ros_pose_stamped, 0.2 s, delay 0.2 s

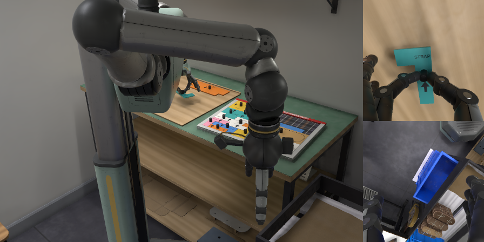R 382 -499 340, 0 0 -100, 0 100 0, 126, tips 0 -75 145, 23 74 147, 0 74 147, -23 74 147. L 41 583 79, 1 0 -100, -88 -47 -1, 7, tips 0 14 144, 23 -77 145, 0 -11 145, -23 -81 144. Base. Camera 343 -1166 873, -16 86 -48, 99 15 -5
right_pose: {position: {x: 0.3817, y: -0.4990, z: 0.3396}, orientation: {x: 0.000, y: -1.000, z: 0.000, w: 0.000}}
right_gripper: {position: 0.1261}
right_thumb: {thumb_x: 0.0000, thumb_y: -0.0753, thumb_z: 0.1451}
right_index: {index_x: 0.0230, index_y: 0.0737, index_z: 0.1467}
right_middle: {middle_x: 0.0000, middle_y: 0.0737, middle_z: 0.1467}
right_ring: {ring_x: -0.0230, ring_y: 0.0737, ring_z: 0.1467}
left_pose: {position: {x: 0.0409, y: 0.5831, z: 0.0786}, orientation: {x: -0.857, y: 0.515, z: -0.006, w: 0.001}}
left_gripper: {position: 0.0072}
left_thumb: {thumb_x: 0.0000, thumb_y: 0.0136, thumb_z: 0.1436}
left_index: {index_x: 0.0230, index_y: -0.0775, index_z: 0.1450}
left_middle: {middle_x: 0.0000, middle_y: -0.0114, middle_z: 0.1454}
left_ring: {ring_x: -0.0230, ring_y: -0.0808, ring_z: 0.1442}
base: {forward: 0.0000, left: 0.0000, turn_left: 0.000}

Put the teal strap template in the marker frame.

right_pose: {position: {x: 0.3814, y: -0.4995, z: 0.3395}, orientation: {x: 0.000, y: -1.000, z: 0.000, w: 0.001}}
right_index: {index_x: 0.0230, index_y: 0.0736, index_z: 0.1468}
right_middle: {middle_x: 0.0000, middle_y: 0.0736, middle_z: 0.1468}
right_ring: {ring_x: -0.0230, ring_y: 0.0736, ring_z: 0.1468}
left_pose: {position: {x: 0.0773, y: 0.5744, z: 0.0881}, orientation: {x: -0.785, y: 0.619, z: -0.006, w: 0.000}}
left_gripper: {position: 0.0000}
left_thumb: {thumb_x: 0.0000, thumb_y: -0.0065, thumb_z: 0.1335}
left_index: {index_x: 0.0230, index_y: -0.0780, index_z: 0.1453}
left_middle: {middle_x: 0.0000, middle_y: 0.0188, middle_z: 0.1284}
left_ring: {ring_x: -0.0230, ring_y: -0.0804, ring_z: 0.1444}
base: {forward: 0.0000, left: -0.0001, turn_left: 0.000}
